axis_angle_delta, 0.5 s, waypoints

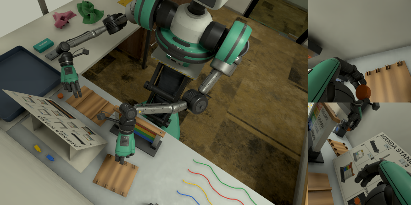R 431 -352 146, 23 29 -93, 61 70 37, 43, tips 15 18 125, 24 76 126, 6 76 125, -10 40 66, -21 39 59. L 588 18 162, 4 5 -100, -89 -45 -6, 22, tips 16 -25 125, 24 -63 125, 7 -62 126, -10 -43 56, -22 -42 51. Base. Camera 786 142 990, -52 -13 -84, -48 87 16

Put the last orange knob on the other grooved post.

right position: 1.8 -13.8 -9.5; rotation: -0.76 0.63 -0.17 21.9; gripper: 4.4; thumb: 0.0 0.0 0.0; ring: 0.0 0.0 0.0; little: 0.0 0.0 0.0
left position: 0.0 0.0 0.0; gripper: 0.8; thumb: 0.1 -1.8 -0.4; index: -0.2 0.8 -0.2; middle: -0.1 0.9 -0.4; ring: 0.0 0.0 0.0; little: 0.0 0.0 0.0
base: 0.0 0.0 0.0
